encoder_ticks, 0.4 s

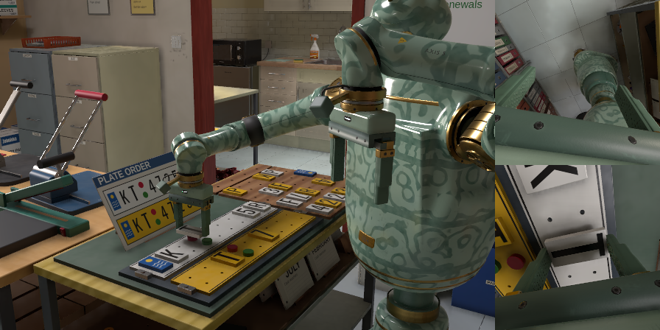R joints 56 54 -57 99 -149 114 -33, 465 -317 73, 0 1 -100, 57 -82 -1, 75. L joints 138 59 -107 119 160 -121 100, 365 266 357, 0 0 -100, 0 -100 0, 110. Torso joints 374. Base. Camera 840 952 629, -37 -89 -28, -92 39 -1
2687,2657,1399,3177,357,3343,1667,75,3622,2718,831,3401,3868,674,3185,110,374,0,0,2048

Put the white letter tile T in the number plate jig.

2731,2589,1342,3107,359,3310,1694,65,3622,2719,831,3400,3869,674,3184,110,373,0,0,2048
